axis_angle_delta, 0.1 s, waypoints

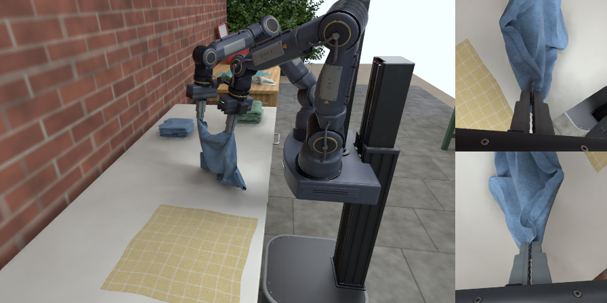R 506 41 1061, 13 6 -99, 66 74 14, 2. L 372 158 1059, 24 -4 -97, -67 -73 -13, 3. Base. Camera 212 1088 1457, 16 -88 -46, -99 -17 -3

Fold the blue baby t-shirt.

right position: -0.4 -1.4 1.1; rotation: 0.15 -0.26 -0.95 4.4; gripper: 0.0
left position: 0.6 -0.4 1.1; rotation: 0.19 -0.32 -0.93 4.2; gripper: 0.0
base: 0.0 0.0 0.0
